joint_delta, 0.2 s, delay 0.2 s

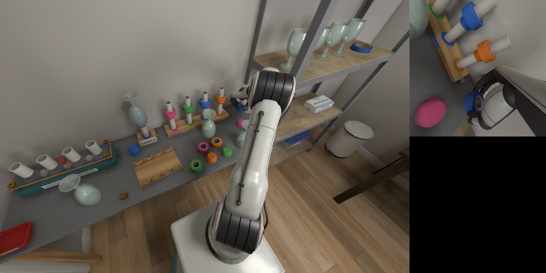R joints 44 41 83 46 34 -123, 668 -465 82, 14 -38 -92, 94 34 0, 57, tips 22 25 176, 34 103 178, 9 105 178, -14 59 81, -31 59 73. Torso joints 460. Base. Camera 12 121 763, 58 -28 -76, -44 -90 0

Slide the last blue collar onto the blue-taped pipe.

R520422547457582451485t501517497i499493499m500489497r500503499l501500500
